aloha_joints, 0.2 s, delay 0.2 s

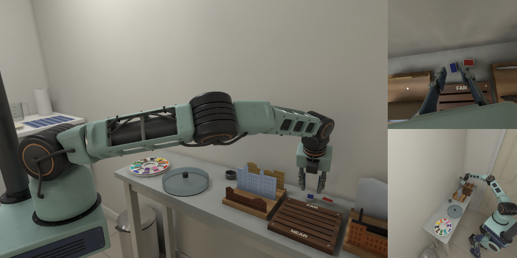R joints 40 77 59 52 135 -53 -32, 769 -151 63, 37 22 -90, 50 -87 0, 38. Torso joints 367. Base. Camera 59 -591 504, 47 84 -28, 87 -50 -4
[0.696, 1.336, 1.021, 0.901, 2.353, -0.925, -0.564, 0.28, 0.367, 0.000, 0.000, 0.000]

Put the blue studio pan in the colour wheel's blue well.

[0.696, 1.372, 1.008, 0.903, 2.338, -0.888, -0.563, 0.21, 0.367, 0.000, 0.000, 0.000]
